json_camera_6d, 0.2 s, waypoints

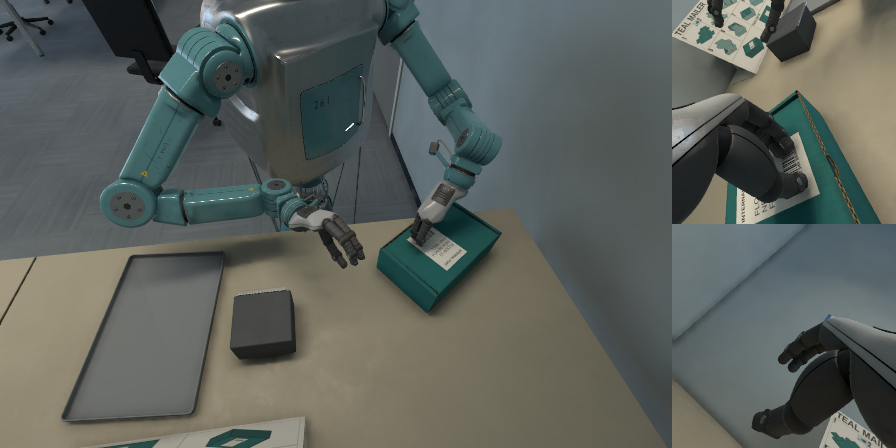R 25 66 594, 57 82 -5, 30 -27 -91, 63, tips 15 8 124, 21 85 126, 4 86 125. L 206 18 735, 0 62 78, 63 -60 48, 30, tips 15 -24 124, 21 -69 125, 4 -69 125. Base. Camera 1464, 0 -62 -78
{"right": {"position": [0.025, 0.066, 0.594], "rotation": [0.762, -0.504, 0.405, 0.305, -0.273, -0.913], "gripper": 0.063, "thumb": [0.015, 0.008, 0.124], "index": [0.021, 0.085, 0.126], "middle": [0.004, 0.086, 0.125]}, "left": {"position": [0.206, 0.018, 0.735], "rotation": [-0.773, -0.496, 0.396, 0.635, -0.604, 0.483], "gripper": 0.030, "thumb": [0.015, -0.024, 0.124], "index": [0.021, -0.069, 0.125], "middle": [0.004, -0.069, 0.125]}, "base": [0.000, 0.000, 0.000]}

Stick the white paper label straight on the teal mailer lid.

{"right": {"position": [0.026, 0.066, 0.594], "rotation": [0.762, -0.505, 0.405, 0.305, -0.272, -0.913], "gripper": 0.063, "thumb": [0.015, 0.007, 0.124], "index": [0.021, 0.086, 0.126], "middle": [0.004, 0.086, 0.125]}, "left": {"position": [0.206, 0.020, 0.739], "rotation": [-0.773, -0.498, 0.394, 0.635, -0.605, 0.481], "gripper": 0.011, "thumb": [0.016, -0.037, 0.121], "index": [0.021, -0.061, 0.123], "middle": [0.004, -0.065, 0.124]}, "base": [0.000, 0.000, 0.000]}
